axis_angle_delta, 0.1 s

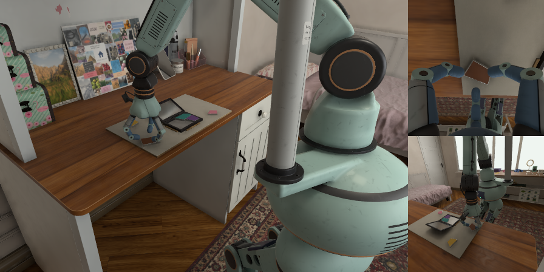R 359 344 30, 1 0 -100, -2 -100 0, 47, tips 0 -31 132, 27 15 132, -27 15 132. Base. Camera -409 535 515, 76 -40 -52, -44 -90 5

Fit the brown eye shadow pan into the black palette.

position: 0.1 -0.1 -0.5; rotation: 0.33 0.19 0.92 0.1; gripper: 4.6; thumb: 0.0 0.1 0.0; index: 0.1 0.0 0.0; middle: -0.1 0.0 0.0
base: 0.0 0.0 0.0
